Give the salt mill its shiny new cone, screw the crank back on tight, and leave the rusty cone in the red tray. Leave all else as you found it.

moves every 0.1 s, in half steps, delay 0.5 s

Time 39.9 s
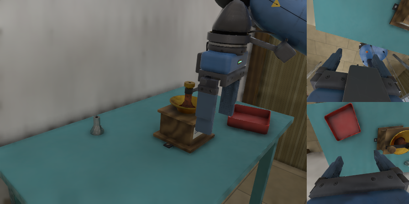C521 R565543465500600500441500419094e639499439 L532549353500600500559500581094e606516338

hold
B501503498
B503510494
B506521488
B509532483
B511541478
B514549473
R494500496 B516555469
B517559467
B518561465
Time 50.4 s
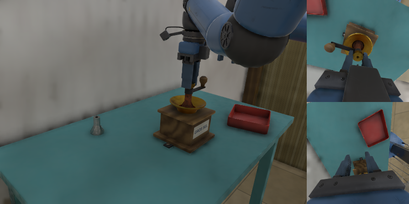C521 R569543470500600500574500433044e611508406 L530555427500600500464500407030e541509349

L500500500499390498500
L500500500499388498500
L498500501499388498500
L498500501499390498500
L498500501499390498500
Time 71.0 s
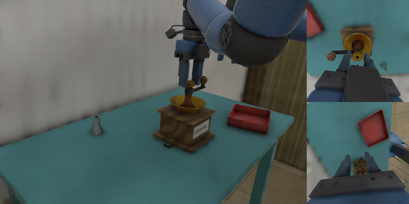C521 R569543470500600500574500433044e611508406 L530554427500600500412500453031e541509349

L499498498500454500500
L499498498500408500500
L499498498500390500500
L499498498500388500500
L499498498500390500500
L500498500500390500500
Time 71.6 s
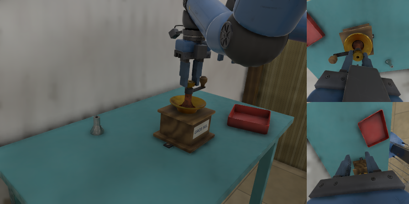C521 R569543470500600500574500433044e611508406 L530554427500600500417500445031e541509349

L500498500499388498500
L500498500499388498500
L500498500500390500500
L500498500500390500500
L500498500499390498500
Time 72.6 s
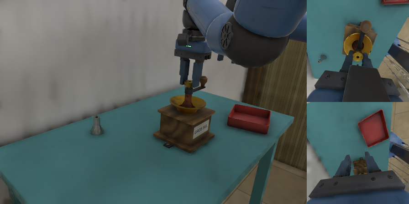C521 R569543470500600500574500433044e611508406 L530554427500600500589500455031e541509349

L498498501499388498500
L497498502500390500500
L497498502500390500500
L496498501500388500500
L496498501500388500500
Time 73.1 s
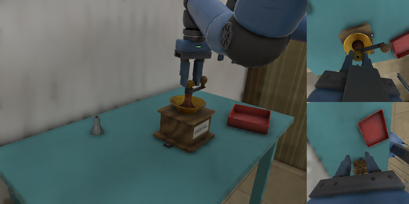C521 R569543470500600500574500433044e611508406 L530554427500600500584500555031e541509349

L496498501498388501500
L497498499498390501500
L497498499498390501500
L497498499498388501500
L497498499500392500500
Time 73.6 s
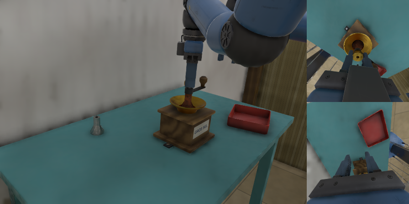C521 R569543470500600500574500433044e611508406 L531554427501600500495500600031e541509349

L497498499500412500500
L496498498500438500500
L497498499500466500500
hold
hold
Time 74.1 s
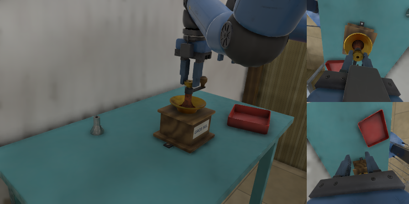C521 R569543470500600500574500433044e611508406 L530554427500600500411500546031e541509349

L499498498498500501511
hold
hold
hold
L499498498
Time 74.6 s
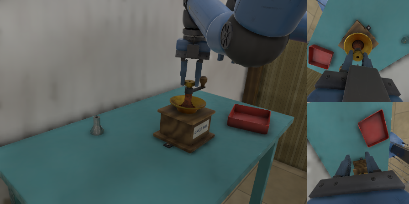C521 R569543470500600500574500433044e611508406 L530554427500600501402500518031e541509349

hold
L500500500500508500500
L500500500500548500500
L500500500500588500500
L502500499500606500500
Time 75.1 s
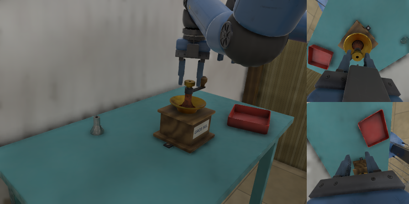C521 R569543470500600500574500433044e611508406 L530554427500600500402500518042e541509349

L502500499500610500500
L499500498500612500500
L499498498500612500500
L500498500500610500500
L500500500500610500500
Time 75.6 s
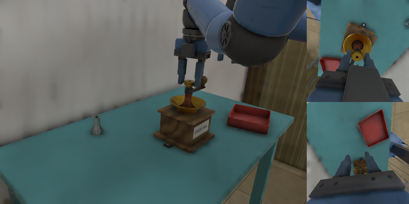C521 R569543470500600500574500433044e611508406 L530554427500600500425500567042e541509349

L500500500500610500500
L502500499500610500500
L502500499500612500500
L500500500500612500500
L500498500500610500500
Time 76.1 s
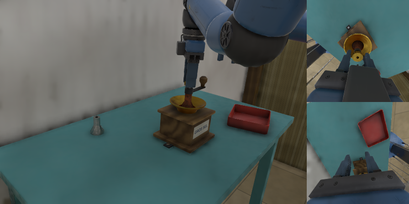C521 R569543470500600500574500433044e611508406 L530554427500600500521500598042e541509349

L500498500500610500500
L500500500500612500500
L500500500500610500500
L500498500500610500500
L500498500500610500500
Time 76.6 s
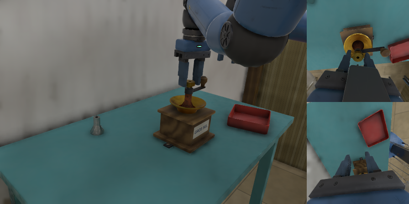C521 R569543470500600500574500433044e611508406 L530554427500600500595500531042e541509349

L501500497500612500500
L501500497502612499500
L500500500502610499500
L500500500501610502500
L500498500501610502500
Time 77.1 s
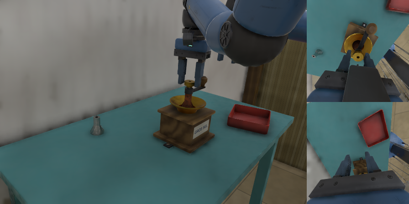C521 R569543470500600500574500433044e611508406 L530554427500600500575500433042e541509349

L500498500500610500500
L500500500500610500500
L502500499500608500460
L502500499500588500460
L500498500502562499460
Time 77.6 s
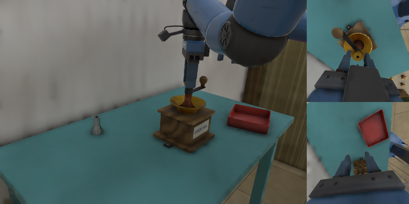C521 R569543470500600500574500433044e611508406 L530554427500600500479500402042e541509349

L500500500502534499464
hold
L499498498500502500500
hold
hold
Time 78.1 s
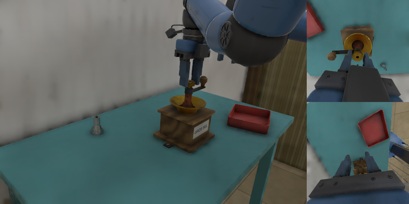C521 R569543470500600500574500433044e611508406 L530554427501600500412500452030e541509349

hold
L499498498500452500500
L499498498500406500500
L499498498500390500500
L499498498500390500500
L499498498500390500500
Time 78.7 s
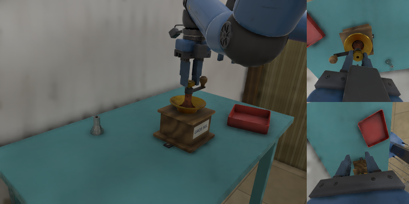C521 R569543470500600500574500433044e611508406 L530554427500600500410500457029e541509349

L500498500500388500500
L500498500500388500500
L500498500499390498500
L500498500499390498500
L498498501499388498500
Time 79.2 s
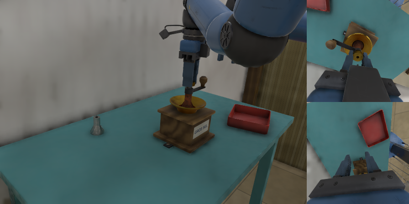C521 R569543470500600500574500433044e611508406 L530554427500600500474500403029e541509349

L498498501499390498500
L498498501499390498500
L498498501499388498500
L498498501499388498500
L498498501499390498500
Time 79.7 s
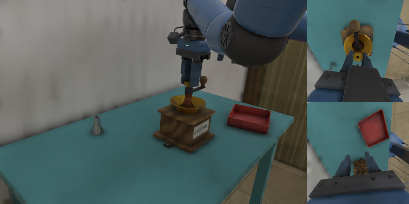C521 R569543470500600500574500433044e611508406 L530554427500600500571500429029e541509349

L498496501499390498500
L498498501499388498500
L498498501500388500500
L497498499501390502500
L497498499501390502500
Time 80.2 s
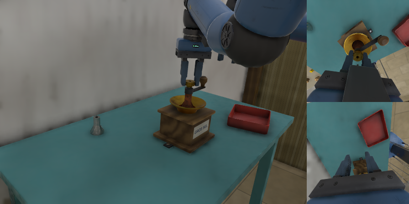C521 R569543470500600500574500433044e611508406 L530554427500600500597500526029e541509349

L498498501500390500500
L497498499500388500500
L497498499500388500500
L500498500500390500500
L500496500498390501500
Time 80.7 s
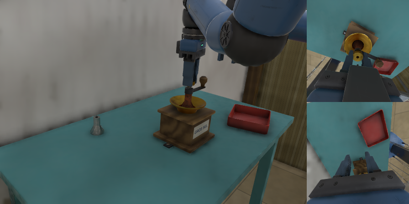C521 R569543470500600500574500433044e611508406 L530553427500600500526500597029e541509349

L500498500498394501500
L500498500500412500500
L500498500500436500500
L501498497500466500500
hold
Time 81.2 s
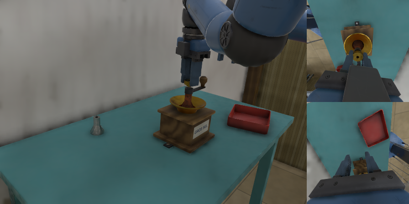C521 R569543470500600500574500433044e611508406 L530553427501600500429500571029e540509349

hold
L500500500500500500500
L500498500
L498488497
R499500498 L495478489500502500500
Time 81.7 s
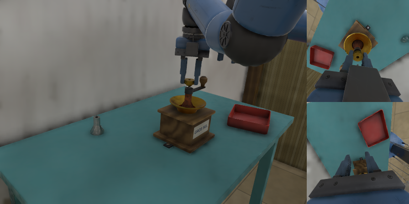C521 R569543470500600500574500433044e611508406 L530552427500600500402500518029e541509349

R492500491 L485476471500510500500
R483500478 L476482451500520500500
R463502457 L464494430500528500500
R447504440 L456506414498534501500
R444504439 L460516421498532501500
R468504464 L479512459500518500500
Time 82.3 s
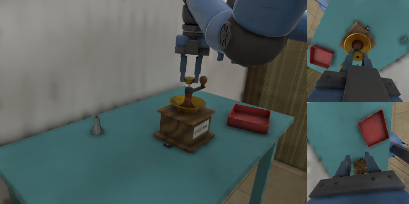C521 R569543470500600500574500433044e611508405 L529550425500600500402500519030e540510347

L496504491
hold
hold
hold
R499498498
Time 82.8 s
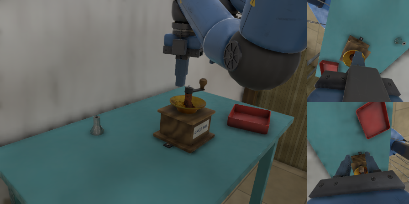C521 R557544457500600500574500433044e608509400 L520550407500600500410500544000e539515333

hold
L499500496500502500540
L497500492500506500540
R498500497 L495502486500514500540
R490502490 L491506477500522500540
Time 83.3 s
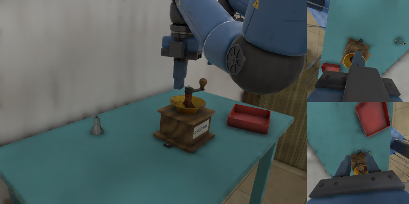C521 R557544457500600500574500433044e608509400 L520550407500600500411500545000e539515333

R476502473 L487508467500528500530
R461502454 L483508461500532500500
R448504441 L482508459500534500500
R439506433 L483508458500534500500
R434506429 L485508460500536500500
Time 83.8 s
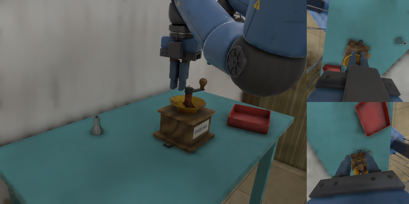C521 R557544456500600500574500433044e608510399 L519551404500600500414500552028e540516330

R437506429 L483508461500536500500
R445506438 L483508461500534500500
R457504452 L485508460501534502500
R467502467 L485508460501536502500
R480502478 L485508460498536501500
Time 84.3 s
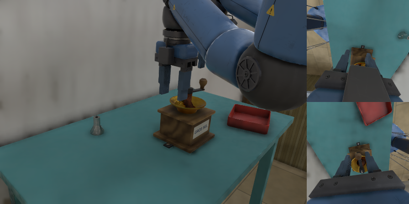C521 R544545442500600500574500433044e603510393 L514553394500600500434500575050e541518321

R488502486 L483508461498534501500
R493500493 L486508461500532500500
R497500495 L487506467500528500500
L489506474498524501500
L492504481498516501500
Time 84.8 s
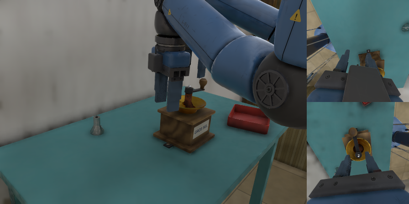C521 R531547428500600500574500433044e598509390 L510555383500600501463499593050e544519313

L495502489500510500500
L498502494500506500500
L499500496
L499500498500502500500
hold
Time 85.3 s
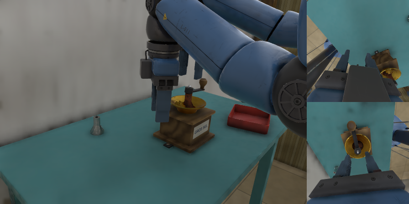C521 R530547427500600500574500433044e598509389 L506557374500600500489500599050e546519308

hold
hold
hold
hold
R500510500
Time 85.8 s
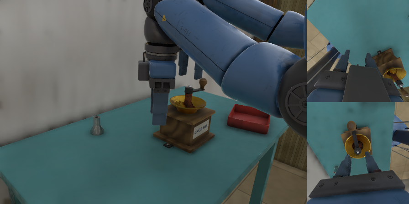C521 R530547427500600500574500433044e598509389 L506558373500600500494500600050e547519307

R500524500
R501538502500498500500
R501546502
R502540499500498500500
R500526500500498500460
R500514500500498500460
R500508500500500500460
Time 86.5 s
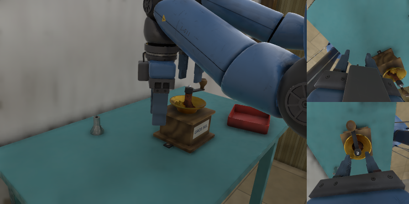C521 R530552427500600500574500433044e599509389 L506558373500600500494500600050e547519307

R500504500
hold
R500500500500500500471
hold
hold
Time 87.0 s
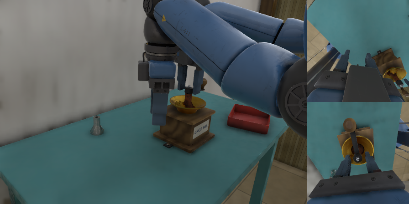C521 R530559427500600500575500434043e599510389 L506558373500600500494500600050e547519307

hold
R500486500
R501470502
R505454507
R514448517
R531462542
R549486564
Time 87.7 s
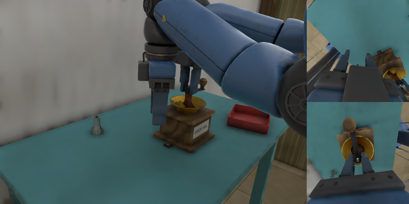C521 R530559427500600500575500434024e599510389 L506558373500600500494500600050e547519307

R559510579
R561528582
R555550574
R547568562503500501500
R539584551
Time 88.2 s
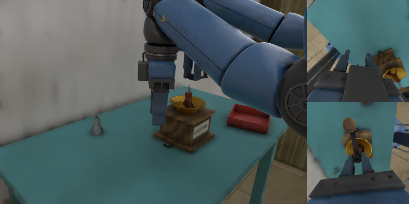C521 R535549433500600500575500434024e601509392 L505558373500600500494500600050e547519307

R531592542
R523598533
R518598526
R512588518
R508570512
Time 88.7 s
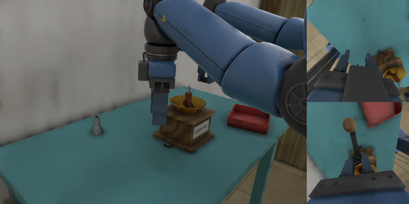C521 R549561453500600500575500434024e607510398 L506558373500600500494500600050e547519307

R505546507
R504528502
R501514502
R500508500
hold
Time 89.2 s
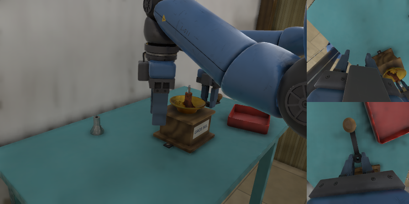C521 R555587461500600500575500434024e606507403 L506558373500600500494500600050e547519307

hold
hold
R500506500
R500514500
R500516500
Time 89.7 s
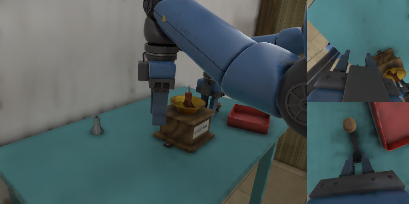C521 R556593462500600500575500434024e605506404 L506558373500600500494500600050e547519307

R500514500
R500510500
R500508500498500501520
R500506500
hold
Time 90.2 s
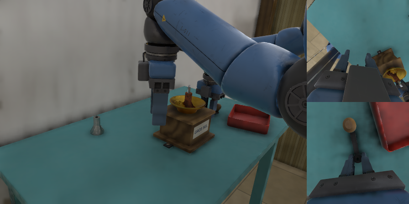C521 R556595461500600500575500434024e604506405 L506558373500600500494500600050e547519307

hold
hold
hold
hold
hold
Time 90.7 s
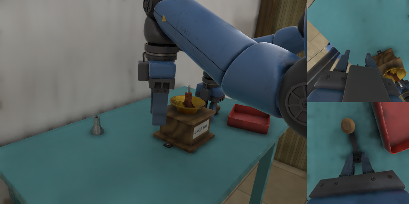C521 R556597462500600500575500434035e603505406 L506558373500600500494500600050e547519307

R500488500
R502474499
R501452497500506500500
R499432498500514500500
R498414497500524500500
R497402495500534500500
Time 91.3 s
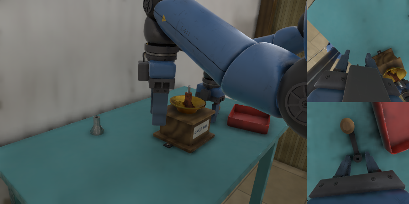C521 R556596462500600500575500434044e603505406 L506558373500600500494500600050e547519307

R495398493499538498500
R494400492499538498500
R493412493500540500500
R494428492500540500500
R495452493497540499500
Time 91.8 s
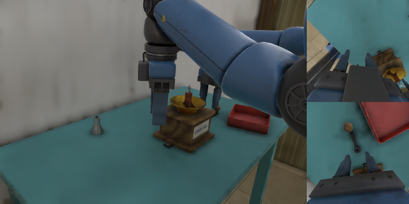C521 R555577461499600501563501422044e608509400 L506558373500600500494500600050e547519307

R496472498497542499500
R499488498500560500500
R500496500500582500500
R500500500500598500500
R500500500500606500500
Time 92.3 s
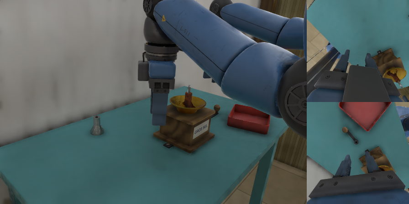C521 R554555459500600500530500405044e607509400 L506558373500600500494500600050e547519307

R500500500500610500500
R500500500500610500500
R500500500500610500500
R500500500500608500500
R500498500500602500500
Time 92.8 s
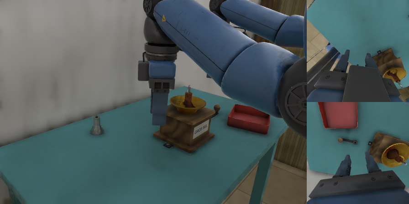C521 R554554459500600500454500411044e607509400 L506558373500600500494500600050e547519307

R499498498498590501493
R495498493497558502500
R491496487495528503500
R480494475492520506500
R471492462487522509500
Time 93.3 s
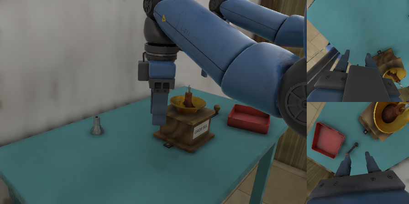C521 R554554459500600500400500493044e606509400 L506558373500600500494500600050e547519307

R466490453484526511500
R462488451482530512500
R462488451480530514500
R462488451480530514500
R460488452482530512500
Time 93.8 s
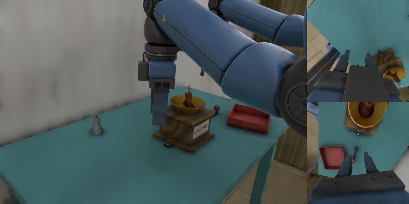C521 R549553453495600494404497529037e606509400 L506558373500600500494500600050e547519307

R460486452482530512500
R460486452482530512500
R461488454482532512500
R462490456480532514500
R465492459482530512500
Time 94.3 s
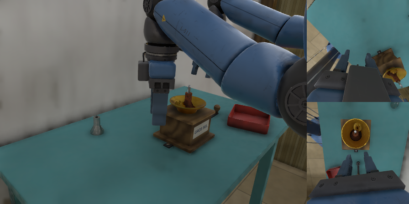C521 R539550440480596480417494555037e606510397 L506558373500600500494500600050e547519307

R470498467484526511500
R475506474487522509500
R484528480492512506500
R488544486
R495542493
